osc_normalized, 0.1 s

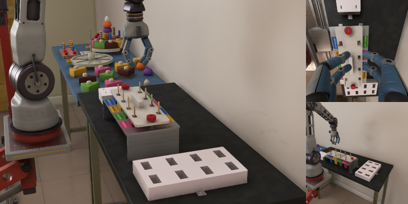R 665 74 250, 2 -2 -100, 100 -1 2, 29, tips 18 -23 147, 18 22 146, -18 22 146, -18 -22 146. Camera 222 -1509 698, 28 89 -35, 95 -31 -1

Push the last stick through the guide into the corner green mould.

[-0.007, -0.002, 0.025, 0.000, 0.000, 0.000, 0.38, 0.000, 0.000, 0.000, 0.000, 0.000, 0.000, 0.000, 0.000, 0.000, 0.000, 0.000, 0.000]
